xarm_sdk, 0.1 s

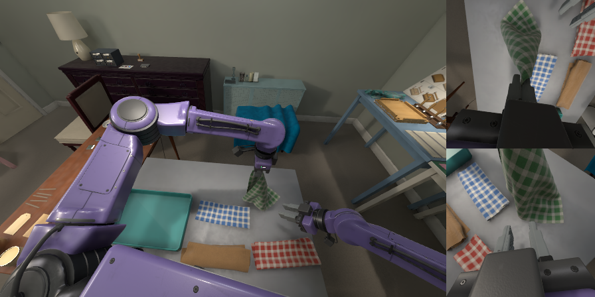R 384 -172 120, 30 64 -71, 91 -42 0, 30. L 460 -38 237, 0 0 -100, -100 -9 0, 5. Base. Camera 126 18 729, 64 15 -75, 23 -97 0
right.set_servo_cartesian([383.9, -172.2, 120.1, -179.8, -45.0, 64.7])
right.set_gripper_position(268)
left.set_servo_cartesian([460.1, -38.2, 236.5, -179.8, -0.1, -85.0])
left.set_gripper_position(41)
base.move(0.0, 0.0, 0.0)

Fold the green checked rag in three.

right.set_servo_cartesian([383.9, -172.1, 120.1, -179.8, -45.0, 64.7])
left.set_servo_cartesian([460.0, -38.1, 236.6, -179.8, -0.1, -84.9])
left.set_gripper_position(28)
